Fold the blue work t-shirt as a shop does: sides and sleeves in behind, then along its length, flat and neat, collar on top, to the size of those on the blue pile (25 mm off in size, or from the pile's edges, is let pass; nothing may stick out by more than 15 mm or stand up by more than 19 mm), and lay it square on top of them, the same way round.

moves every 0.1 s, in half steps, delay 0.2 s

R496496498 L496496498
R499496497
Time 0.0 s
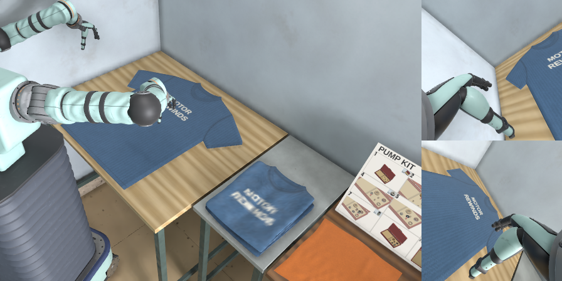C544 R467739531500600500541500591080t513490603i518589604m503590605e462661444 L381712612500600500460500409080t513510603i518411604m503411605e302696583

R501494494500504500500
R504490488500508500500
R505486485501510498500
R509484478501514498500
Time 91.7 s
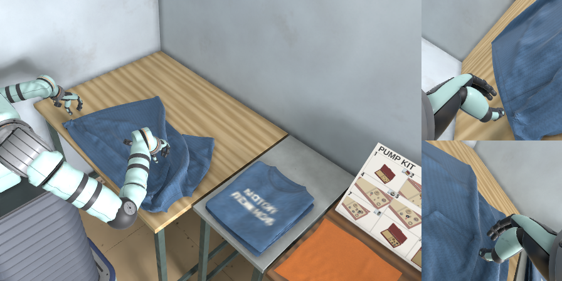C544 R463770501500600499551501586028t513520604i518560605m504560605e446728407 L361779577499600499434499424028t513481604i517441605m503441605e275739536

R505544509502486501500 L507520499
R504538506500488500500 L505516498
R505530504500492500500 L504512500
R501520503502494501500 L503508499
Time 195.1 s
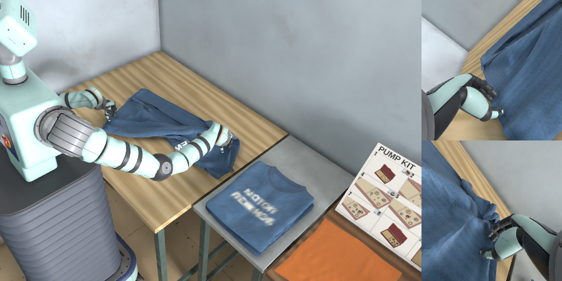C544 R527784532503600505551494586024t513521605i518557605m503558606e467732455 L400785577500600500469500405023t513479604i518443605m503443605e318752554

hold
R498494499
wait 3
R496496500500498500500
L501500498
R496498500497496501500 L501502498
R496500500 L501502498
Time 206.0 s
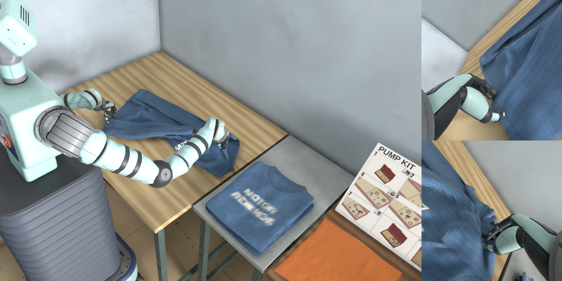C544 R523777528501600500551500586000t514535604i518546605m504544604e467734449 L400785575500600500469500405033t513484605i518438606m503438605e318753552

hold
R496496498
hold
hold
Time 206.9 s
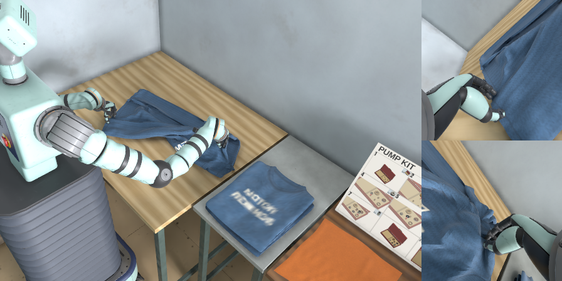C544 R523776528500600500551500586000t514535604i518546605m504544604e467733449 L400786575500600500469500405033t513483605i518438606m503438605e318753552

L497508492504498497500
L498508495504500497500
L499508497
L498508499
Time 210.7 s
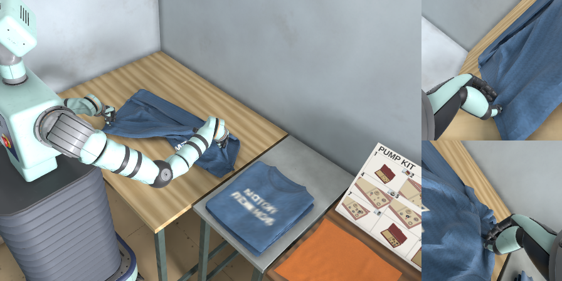C544 R523776528500600500551500586000t514535604i518546605m504544604e467733449 L400790573501600503469504405010t513470603i518448604m503446605e317753551

Li499507498
L499500497
Lt501489496i499508498m500504499
L498502499t501490496
Lt501492497i500507498
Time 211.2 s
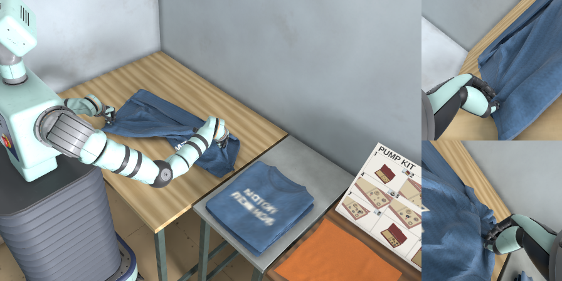C544 R523776528500600500551500586000t514535604i518546605m504544604e467733449 L400790573501600503469504405003t513465602i517450604m503448604e317753551

Lt501494498i500506498m501503499
Lt500497499i500504499m501502500
Lt501491497i500507498m501504499
Lt501489496i500509497
Lt501488495m500505499
Lt501487495i499510497
hold
Li499510496m500505498
L496502498t501486494i500511496m500506498
L496502498
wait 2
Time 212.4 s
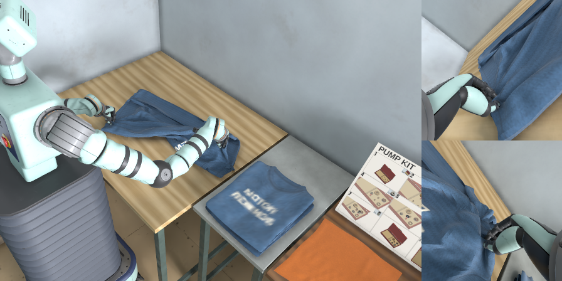C544 R523776528500600500551500586000t514535604i518546605m504544604e467733449 L400790573501600504470504405002t514465603i518451605m504450605e317753551

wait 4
L496500498
L493494496499502502500
L489488495497506501500
R498496499 L487482494497508501500t501485494
L486476493497508501500m500505498
L485474495497508501500
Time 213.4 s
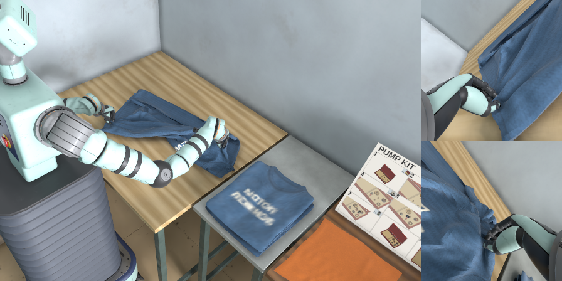C544 R523776528500600500551500586000t514535604i518546605m504544604e467733449 L399789573501600503467503406002t514466603i518451605m504451605e316753551

L485474495497506501500i499512496
L487478494497506501500i499512495
L491484496t501485493m500506497
L493488496500504500500t501484493
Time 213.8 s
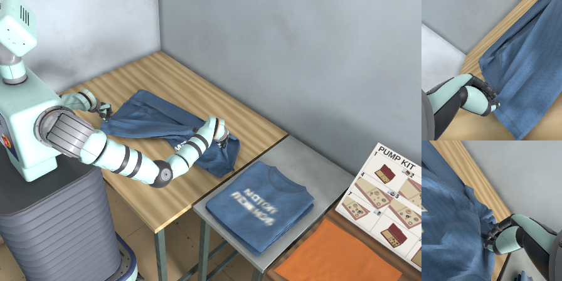C544 R523776528500600500551500586000t514535604i518546605m504544604e468733449 L395783571500600500461500408002t514465603i518451605m503451605e312752551

Lm501506498
hold
hold
hold
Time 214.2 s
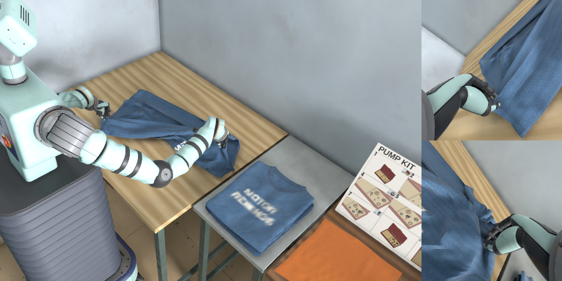C544 R523776528500600500551500586000t514535604i518546605m504544604e468733449 L395782571500600500459500409002t514466603i518451605m503451604e311752552

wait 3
R497494496 L497498501
R495490493501502498500 L495498502500502500500
R490484488 L490496502
R485478486500502500500 L487496503500504500500
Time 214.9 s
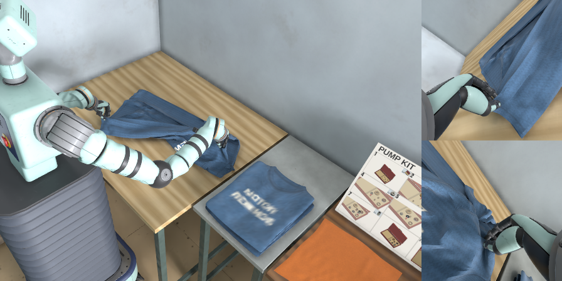C544 R522775527500600500552500585000t514535604i518546605m504544604e467734448 L394782571500600500459500409002t514466603i518451605m504451605e310752552

R483472480500504500500 L486498506500506500500e483486521
R480468477500506500500 L482498509500508500500
R478466476500506500500 L480498508500508500500
R477464473500506500500 L480498508500508500500
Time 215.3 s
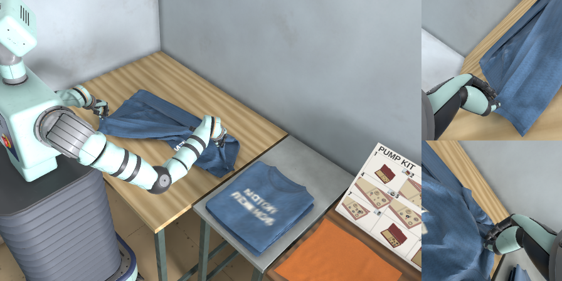C544 R519770523501600500554500584000t514535604i518546605m504544604e467735443 L391782572500600500455500411002t514466603i518451605m504451605e306749555

R477462471499506502500 L479498507500508500500
R476464472499506502500 L478498509500508500500
R479466474502506501500 L479496510500508500500
R481468475500504500500 L482496509500506500500
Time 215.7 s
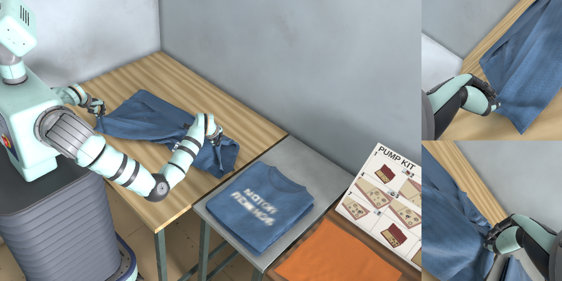C544 R514762517501600500558500581000t514535604i518546605m504544604e466736436 L387782574500600500449500414002t515466603i518451605m504452605e300745559

R483472480499504502500 L486498506500506500500
R486478484 L488498505500506500500
R490482488500502500500 L491498505
R495488493 L493498501
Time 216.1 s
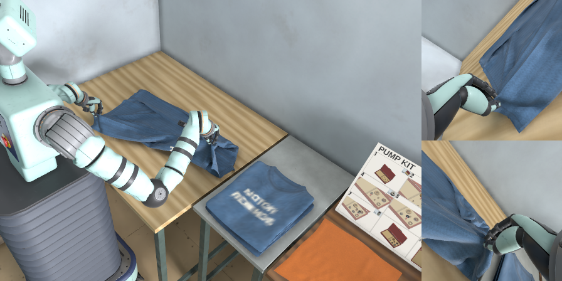C544 R511757513500600501561499579000t514535604i518546605m504544604e465736432 L384782576500600500445500416002t515466603i518451605m504452605e297742560

R497494496
hold
hold
L498498499500502500500
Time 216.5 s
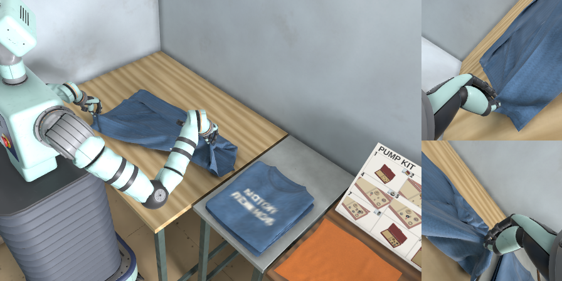C544 R510756512500600500561499579000t514535604i518546605m504544604e466736431 L383782576500600500445500417002t515466603i518451605m504452605e295741561

L500498500
L502498501 B498500500
L505498504 B496500500
L506496505 B495500500
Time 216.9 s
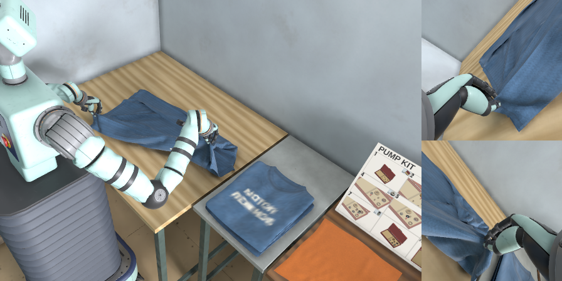C544 R510756512500600500561500579000t514535604i518546605m504544604e465736431 L383782577500600500444500417002t515466603i518451605m504452605e295741561

L507496508 B493500500
L512496512 B491500500
L514496513e517498515 B489500500
L515498514e519498516 B488500500
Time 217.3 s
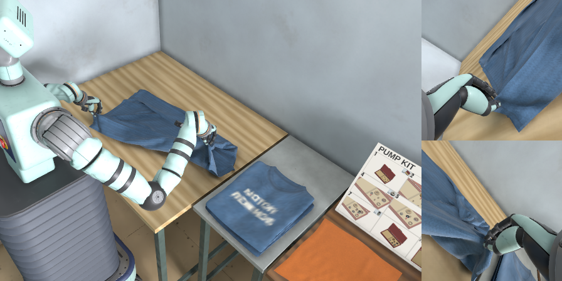C544 R508756510500600500561500579000t514535604i518546605m504544604e464736429 L383782577500600500444500417002t515466603i518451605m504452605e295741561

L516496517 B487500500
L519496520 B486500500
L522496520 B486500500
L522498520 B485500500
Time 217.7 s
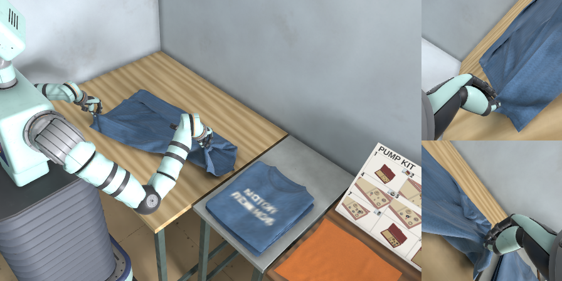C544 R504756506500600500561500579000t514535604i518546605m504544604e460736426 L383782577500600500444500417002t515466603i518451605m504452605e295741560

L521498521 B484500500
L521496521 B484500500
L521496521 B484500500
L521496521 B485500500
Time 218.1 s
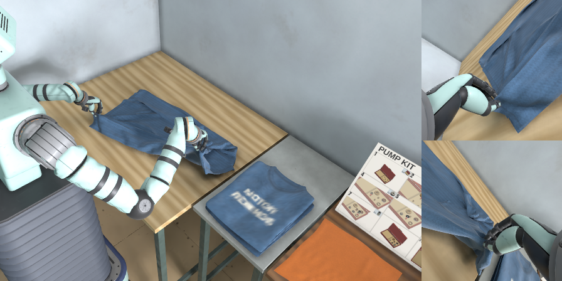C544 R498756501500600500561499579000t514535604i518546605m504544604e454736420 L384782577500600500444500417001t515466603i518451605m504452605e296741557

L520496519 B486500500
L520498519 B486500500
L518498518 B487500500
L515496514 B488500500
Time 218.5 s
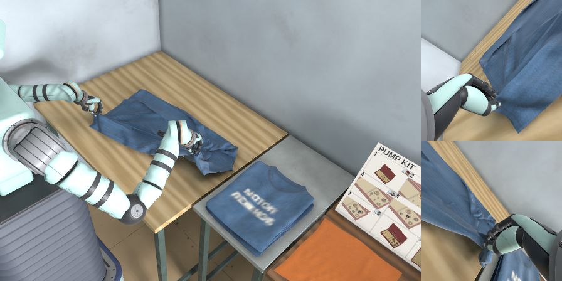C544 R494756497500600500561500579000t514535604i518546605m504544604e450736416 L384782577500600500444500417001t515466603i518451605m504452605e296741555

L512496512e514492512 B489500500
L510496512 B491500500
L509498509 B493500500
L507498508 B495500500
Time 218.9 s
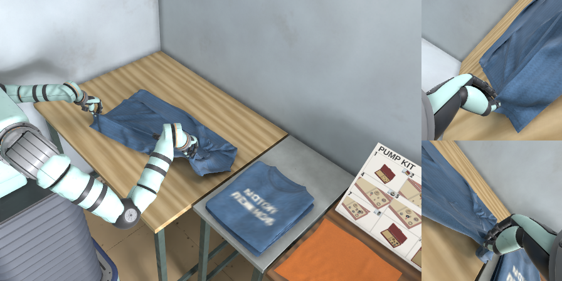C544 R490756493500600500561499579000t514535604i518546605m504544604e446736412 L384782577500600500444500417001t515466603i518451605m504452605e296740553

L506496505 B496500500
hold
hold
hold
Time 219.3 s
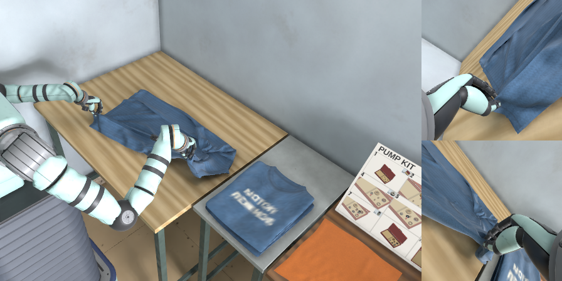C544 R489756492500600500561499579000t514535604i518546605m504544604e445736411 L384782577500600500444500417001t515466603i518451605m504452605e296739553

hold
hold
hold
hold
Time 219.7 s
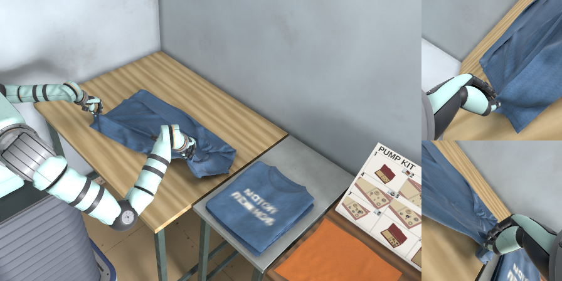C544 R489756492500600500561499579000t514535604i518546605m504544604e445736410 L384782577500600500444500417001t515466603i518451605m504452605e296739553

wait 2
R497498496
R494500495 L496496500
R489504490501500498500 L493496501
R486508484503502499500 L491498500500502500500
R481512480503502499500 L488498501
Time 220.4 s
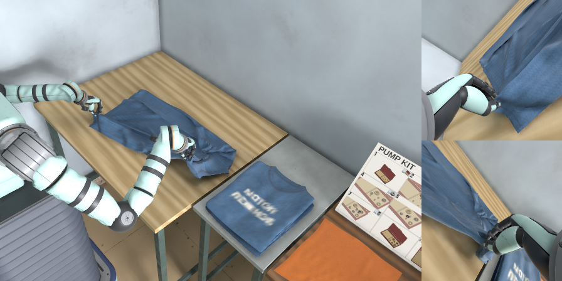C544 R488757491501600501561499579000t514535604i518546605m504544604e444737409 L383782577500600500444500417001t515466603i518451605m504452605e295739553

R476516477504502497500 L486498502500502500500
R473520473504502497500 L486500502500504500500
R470524470504502497500 L484500501
R469528467504502497500 L482500500500502500500
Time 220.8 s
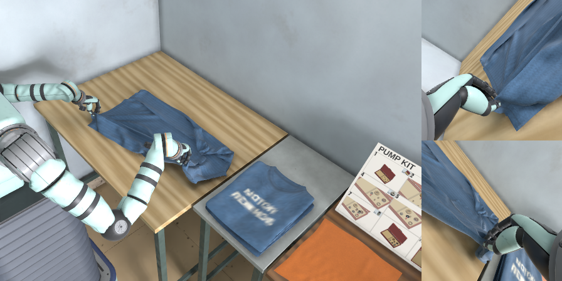C544 R484760487502600503563496578000t514535604i518546605m504544604e440739404 L381782578500600500443500418001t515466603i518451605m504452605e293739553

R468530466504504497500 L480502499500504500500
R466530465504504495500 L480502499
R465532463504502495500 L480502499501502498500
R465534463504502497500 L482504500501504498500
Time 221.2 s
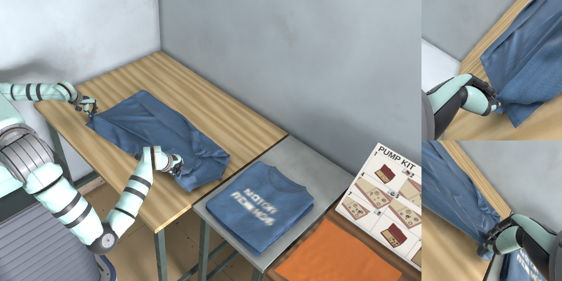C544 R477767479505600506564492576000t514535604i518546605m504544604e432743396 L377783578500600500441500420001t515466603i518451605m504452605e289737553

R466534465503504499500 L483504498500504500500
R465534467 L482504496499504502500
R467534468501502498500 L484504497
R470532470502502496500 L486506497500502500500
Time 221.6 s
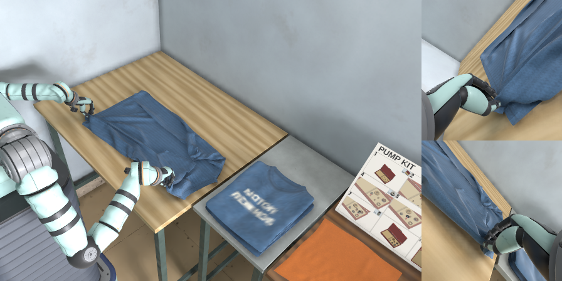C544 R470775472507599508566489574000t514535604i518546605m504544604e421746386 L374784578500600500439500421001t515466603i518451605m504452605e285736553

R471530472501502498500 L487506496
R474526476 L487506494500504500500
R478522480501502498500 L489504495
R482518482 L491502496
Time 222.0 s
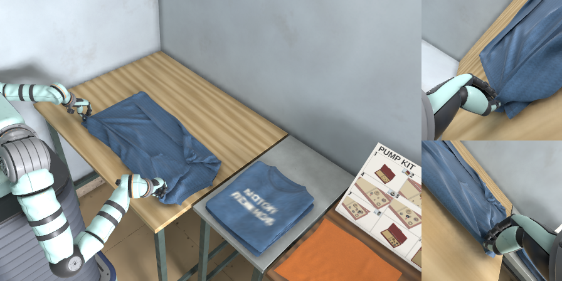C544 R463783465509599509567487573000t514535604i518546605m504544604e411747380 L371786577500600500437500422001t515466603i518451605m504452605e282735552

R485514486 L493502496
R489508490t501517492 L495502496
R495504493 L497500496500502500500
R497500496
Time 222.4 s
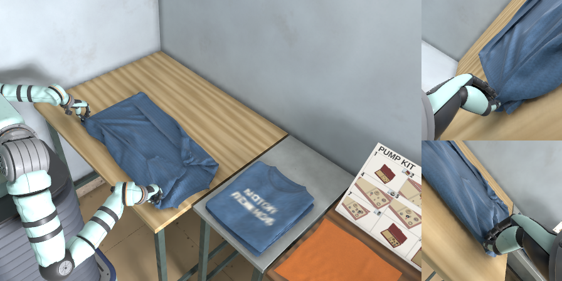C544 R460787462510599509567487573000t514535604i518546605m504544604e405747376 L369788576500600500436500423001t515466603i518451605m504452605e280735552

hold
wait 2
R498498499503500499500
Rt500507496i499495497m500503500 Lt499493497i499505498m499500499
Rt499490500i499510500m500514501 Lt498510501i499492500m499489500
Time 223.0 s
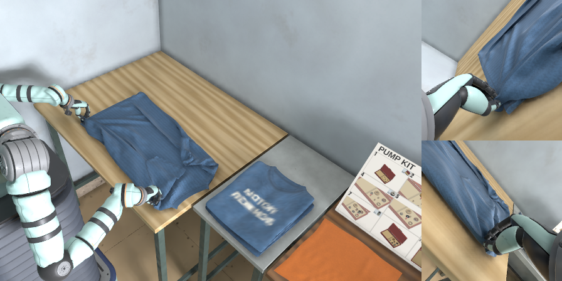C544 R459788462509599509567487573000t514536604i518546605m504544604e404747376 L369788576500600500436500423001t515466603i518451605m504452605e280735552

Rt499477501i499519500m500521501 Lt498522501i499482500m500484500
Rt499474501i500522500 Lt498524501i500481500m500484500
Rt500482501i500515501m500513501 Lm500489500
Rt500492500i500506500m500506500 Lt500508500i500495500
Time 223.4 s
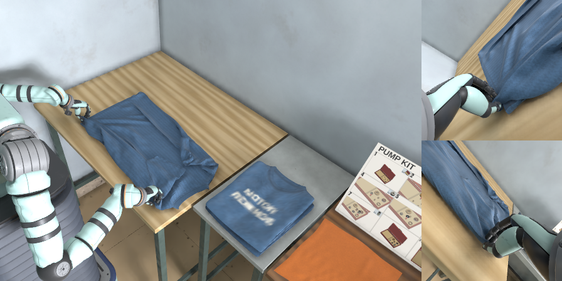C544 R459788462510599510567486573022t513523604i517558605m503559605e404747376 L369788576500600500436500423024t513477604i518441605m503440605e280735552

Lt500502500
Rm500501500
hold
hold
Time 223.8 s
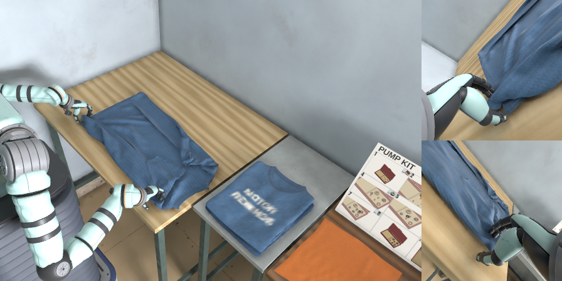C544 R459788462510599510567486573044t513511604i518568605m503568605e404747376 L369788576500600500436500423045t513489604i518432605m503432605e280735552

hold
R501492498 L498494499
R501484498499500502500 L498490499
R498474499 L498486499
R498466499497502501500 L500480500
R500456500496502503500 L498474499
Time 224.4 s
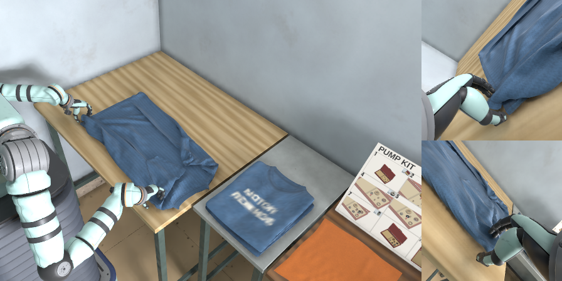C544 R459785462509599510567486573044t513511604i518568605m503568605e405746376 L369786576500600500436500424044t513489604i518432605m503432605e280734552

R500446500496500505500 L498472499
R503440499496504505500 L498470499
R505436503498508504500 L497464501
R512432508498512504500 L496462503501498498500
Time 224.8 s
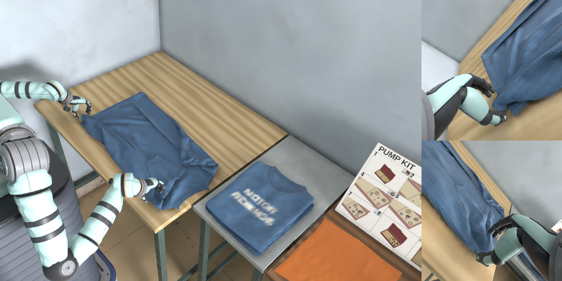C544 R459775462507600507568490572044t513511604i518568605m503568605e408745376 L369781576500600500436500423044t513489604i518432605m503432605e279733553

R516430512496512503500 L495464502
R525428517496512503500 L491464505500496500500e493480514
R531428522496514503500 L485464508
R538430527496514503500 L481464511500496500500
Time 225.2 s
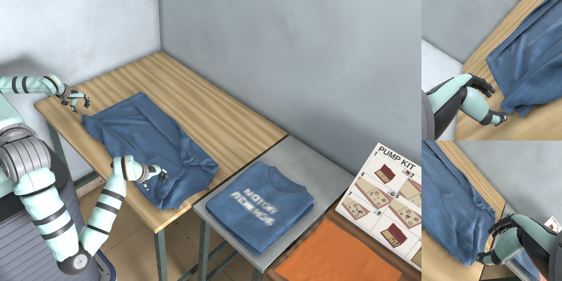C544 R464759464505600505576493565044t513511604i518568605m503568605e419746384 L367773577501600500437501422044t513489604i518432605m503432605e278729556

R541434529496512505500 L478466514
R545440531498512504500e562482568 L478470514500496500500
R544444533499512502500 L476472513
R542450532496510503500 L476476513500498500500
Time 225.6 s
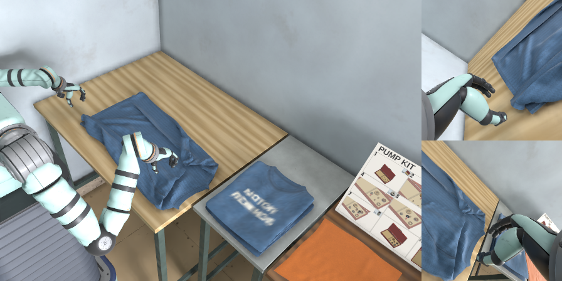C544 R473745471502600502582497557044t513511604i518568605m503568605e434743399 L363766580501600500439501421044t513489604i518432605m503432605e274724558

R540458528497508501500 L478478514500498500500
R535466524499506502500 L479482510500498500500
R529472519499506502500 L483486507502498501500
R487500496501498498500 L496498498500500500500
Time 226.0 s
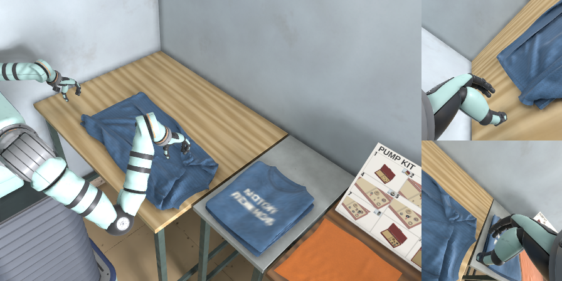C544 R483736478499600500585501552044t513511604i518568605m503568605e444737410 L360762583501600500440500420044t513489604i518432605m503432605e270719558

hold
hold
hold
hold
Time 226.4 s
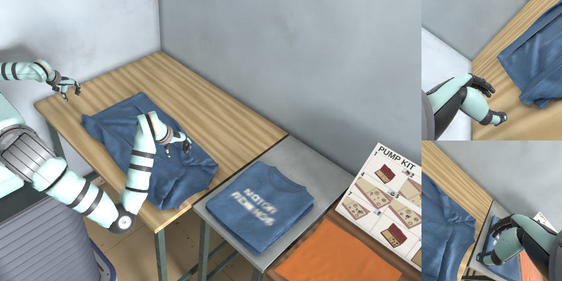C544 R481736477500600500585500553044t513511604i518568605m503568605e443737409 L359762582501600500440501420044t513489604i518432605m503432605e270720558

B501499499
B509494499
B521486500
R509504500 B532478501
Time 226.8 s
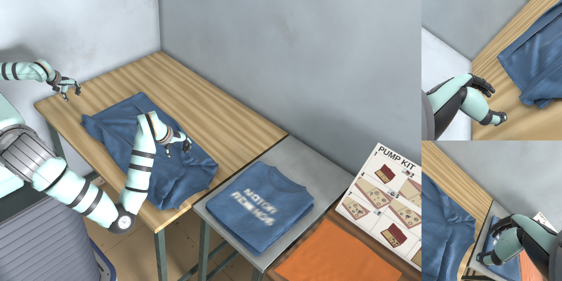C544 R482736477501600500585499553044t513511604i518568605m503568605e445737409 L360762583501600500440501420044t513489604i518432605m503432605e272720559

B539473500
B542472500
B538474500
B529480500
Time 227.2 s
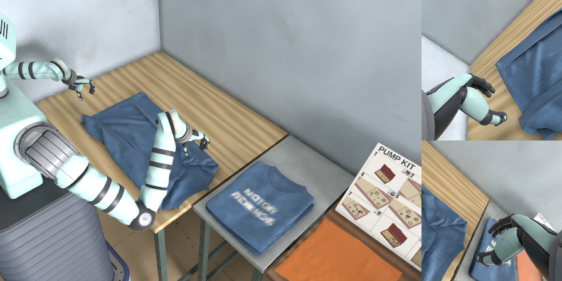C544 R500737480500600500585500553044t513511604i518568605m503568605e459737411 L378762586501600500440500420044t513489604i518432605m503432605e286720561

B516489500
hold
hold
hold
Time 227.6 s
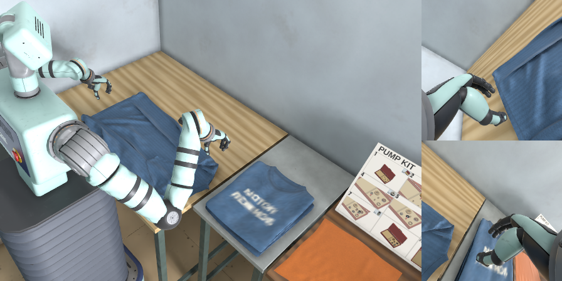C544 R513737483500600500585500553044t513511604i518568605m503568605e474737413 L391762588500600500440500420044t513489604i518432605m503432605e300719564

hold
hold
hold
hold
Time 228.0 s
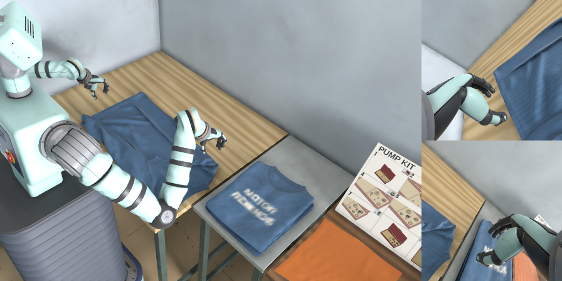C544 R512737483500600500585500553044t513511604i518568605m503568605e474737414 L390762588501600500440500420044t513489604i518432605m503432605e301720564

hold
hold
hold
R500504500e508496493 L500504500
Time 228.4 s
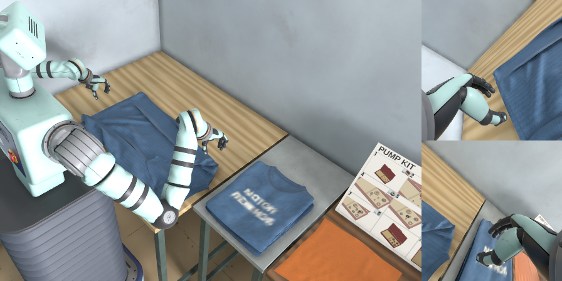C544 R512736483500600500585500553044t513511604i518568605m503568605e474737414 L390762588501600500440500420044t513489604i518432605m503432605e301720564

R502518501e522492473 L501518498e503522499
R501536498e534490459 L501534498e503540499
R499544497e537490456 L500542500500500500500e502548501
R499546497e538488459 L498546499e502548501
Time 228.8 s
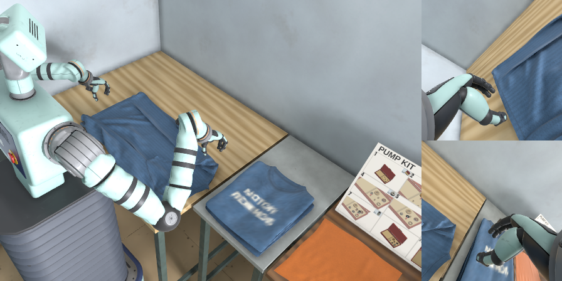C544 R512740483500600500585500553044t513511604i518568605m503568605e476736411 L390766588500600500440500420044t513489604i518432605m503432605e301722564

R499542497e538480463 L498542499e502546501
R498530499e537472469 L498530499e500542504
R498510499e535458475 L498514499e499528506
R497496496e521460484 L499500497e501512503
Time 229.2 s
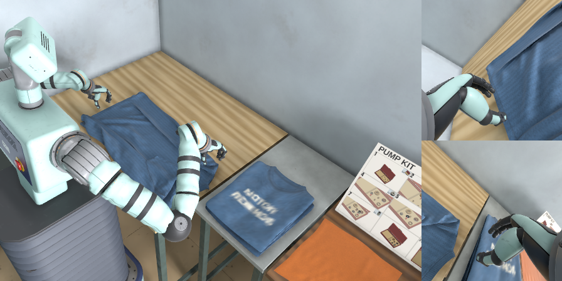C544 R512751483500600500585500552044t513511604i518568605m503568605e485733401 L390776588500600500440500420044t513489604i518432605m503432605e301732564

Re506478492
hold
hold
L498498499
